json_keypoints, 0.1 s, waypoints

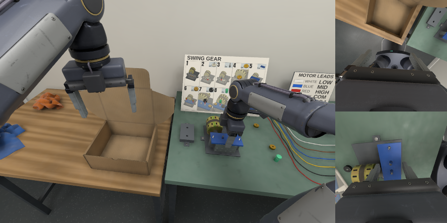R 405 -320 67, 0 -1 -100, -96 30 0, 64. L 369 77 300, 0 0 -100, 0 -100 0, 110. Base. Camera 56 -16 535, 76 -14 -64, -18 -98 0
{"right": {"points": [404.7, -319.1, 187.3, 444.8, -332.2, 67.4, 364.6, -307.3, 67.2]}, "left": {"points": [369.1, 77.3, 420.1, 369.0, 12.3, 300.0, 369.0, 142.3, 300.1]}, "base": [0.0, 0.0, 0.000]}

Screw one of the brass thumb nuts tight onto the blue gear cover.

{"right": {"points": [405.5, -320.6, 202.5, 445.8, -332.7, 82.5, 365.5, -307.9, 82.4]}, "left": {"points": [369.5, 76.9, 419.9, 369.5, 11.9, 299.9, 369.5, 141.9, 299.9]}, "base": [0.3, -0.1, 0.001]}
